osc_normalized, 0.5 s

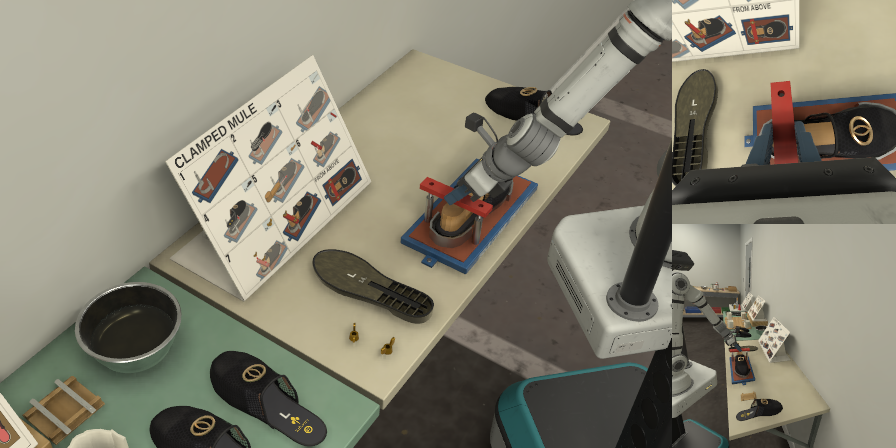R 174 411 123, 42 40 -82, 69 -73 0, 27. Base. Camera -956 851 1156, 72 -13 -68, -18 -98 0

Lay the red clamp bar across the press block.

[0.001, -0.003, -0.097, 0.000, 0.000, 0.000, 1.00, 0.000, 0.000, 0.000]
